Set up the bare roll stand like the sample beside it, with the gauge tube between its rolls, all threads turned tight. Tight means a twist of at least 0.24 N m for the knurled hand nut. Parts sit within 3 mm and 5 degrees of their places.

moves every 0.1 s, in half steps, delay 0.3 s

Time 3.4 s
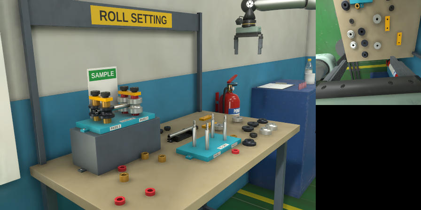C511 R609512606500600500426500567110e697460584

hold
B503500500
B509500500
B518500500
B527500500
B536500500
B544500500
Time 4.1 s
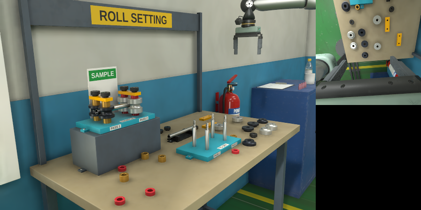C511 R607512603500600500426500567110e694460581

B550500500
B555500500
B561500499
B564500499
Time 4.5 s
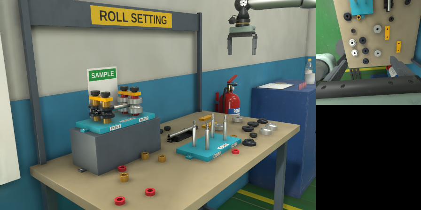C511 R596512591500600500426500567110e686460572

B566500500
B568500500
B568500500
B566500500
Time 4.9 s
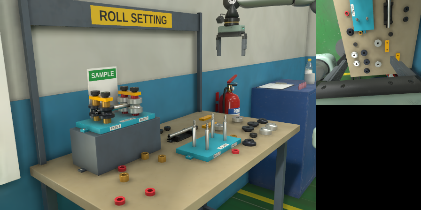C511 R578512571500600500426500567110e668460552

B564500500
B560500500
B555500500
B550500499
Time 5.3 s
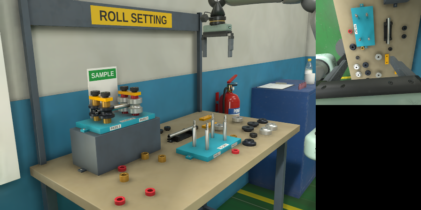C511 R558512549500600500426500567110e648460530

B543500499
B535500500
B527500500
B519500500
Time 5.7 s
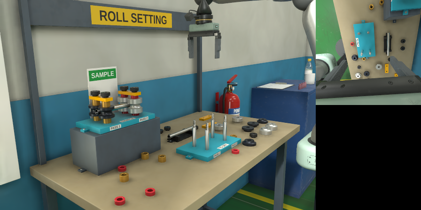C511 R542512531500600500426500567110e631460511

B510500500
hold
hold
hold
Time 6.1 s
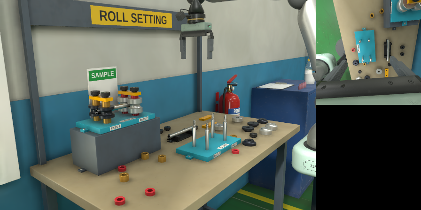C511 R534512523500600500426500567110e622460501

hold
hold
R495492496
R486492490
R468528480503500498500
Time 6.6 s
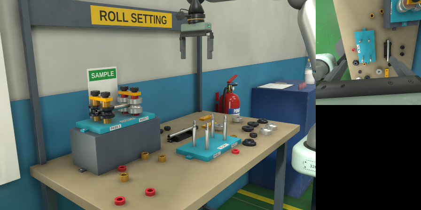C511 R534512523500600500426500567110e622460501

R456572471507500493500
R451596467510500489500
R451604467513500487460
R452606469516500488460
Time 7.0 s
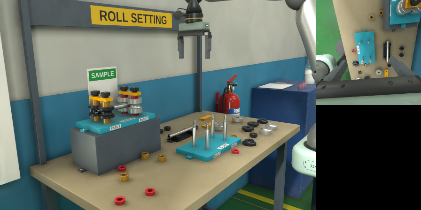C511 R530516520501600502426500567110e616462503

R455606470516500488460
R457606470514498489471
R457606473513500487500e417556501
R457608473515500486500e414564495
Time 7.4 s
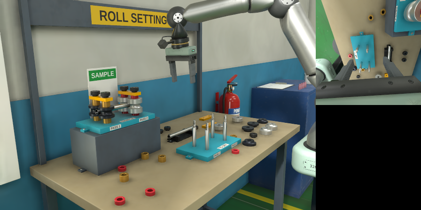C511 R519539512511599512426500567056e600469504

R457608473516500488500e415570486
R458608472514500489500
R461606475512498490500
R466598477507498493500
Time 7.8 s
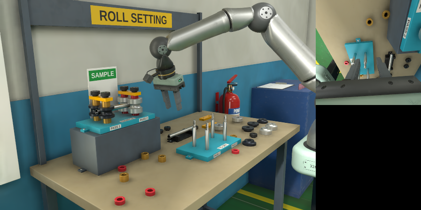C511 R511560507520595522426500567041e585479503

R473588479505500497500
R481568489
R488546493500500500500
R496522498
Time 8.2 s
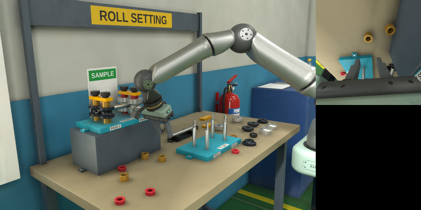C511 R502583501528591531426500567041e569497497

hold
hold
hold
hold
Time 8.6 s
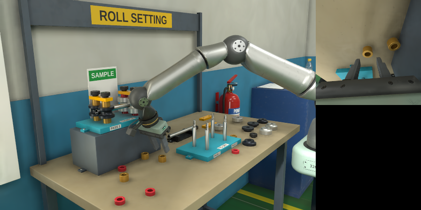C511 R499594499529591531426500567041e564504495

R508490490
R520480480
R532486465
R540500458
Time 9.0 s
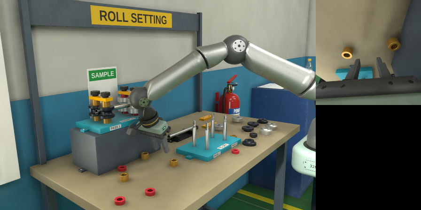C511 R499594499528591531426500567041e564503495

R534512464e511482495
R522516479
R509510492
R502502496
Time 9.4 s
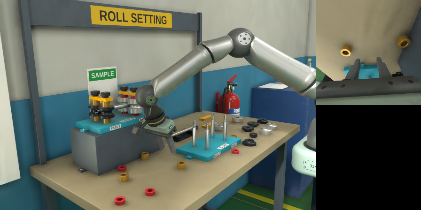C511 R507592491528591531426500567041e568497493

hold
hold
R506490494
R514482484
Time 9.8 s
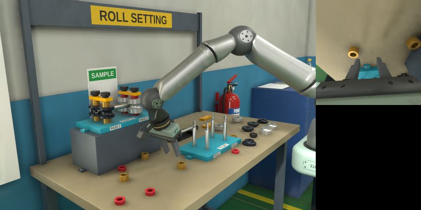C511 R509594490528591531426500567041e568497493

R527488471
R534502464
R527510471
R514516484
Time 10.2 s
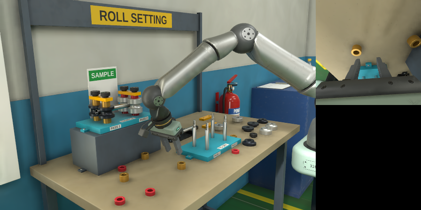C511 R512592486528591531426500567041e570494492

R506512494
hold
hold
hold
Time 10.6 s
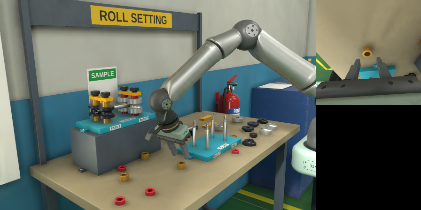C511 R516594482528591531426500567041e571492490

R500518500
R501536502
R501538502
R500528500
R500516500
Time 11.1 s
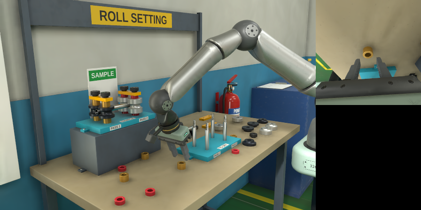C511 R516597482528591531426500567041e570494490

hold
hold
R500498500500500500460
hold
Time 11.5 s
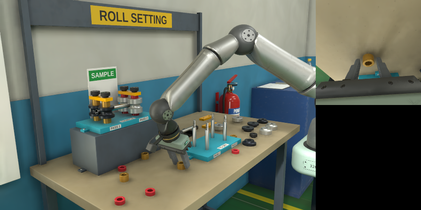C511 R516602482528591531426500567041e568496490

hold
hold
hold
hold
